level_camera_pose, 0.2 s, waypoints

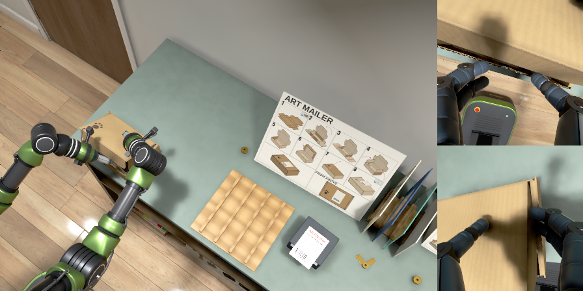R -276 1308 641, -9 91 40, 72 34 -61, 57, tips 0 -38 145, 12 34 146, -12 38 147. L -410 1309 598, 18 95 26, 92 -8 -38, 56, tips 0 37 146, 12 -35 147, -12 -36 147. Base. Camera 2207, 0 90 44, 100 0 0
R431827410491591540572534439057t500500500i500500500m500500500 L397827400518595526592492462056t500500500i500500500m500500500 B500500500

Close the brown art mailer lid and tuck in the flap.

R430829410493593537574530440037t500511499i500494499m500492499 L398828401526590535591489461058t500503500 B500501500
